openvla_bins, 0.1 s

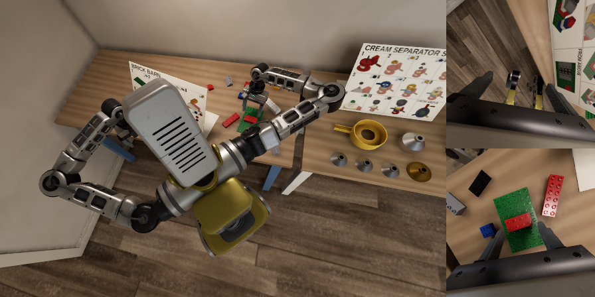R 141 -184 981, -5 63 78, -87 -41 27, 70. L -350 -51 866, 10 39 92, 82 -56 15, 110. Base. Camera 907, -10 -39 -92

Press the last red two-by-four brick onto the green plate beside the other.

128 112 130 136 141 150 145 128 128 128 128 128 128 255 128 128 128
